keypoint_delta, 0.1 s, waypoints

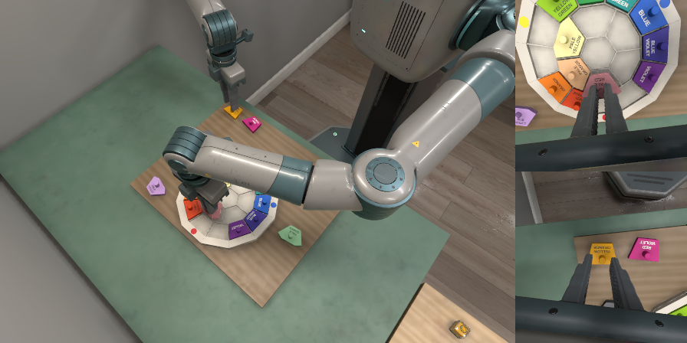R -106 751 678, 0 100 0, 57 0 -82, 29. L -145 747 328, 0 100 0, 77 0 -64, 10. Base. Camera 808, -3 87 50, 100 3 0

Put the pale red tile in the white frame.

R501500500498500500499500501 L500500499493500506508500493 B501500500
